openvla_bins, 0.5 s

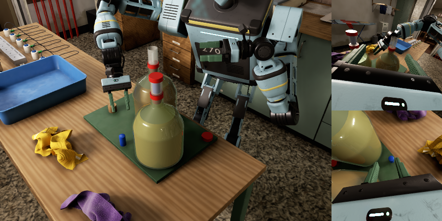R -176 -9 1130, 18 98 -5, -97 17 -19, 45. L 136 -213 1044, -99 2 12, 8 -56 83, 110. Base. Camera 837, -2 -80 -60

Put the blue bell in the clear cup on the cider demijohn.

125 180 125 126 122 123 105 128 128 128 128 128 128 255 128 128 128
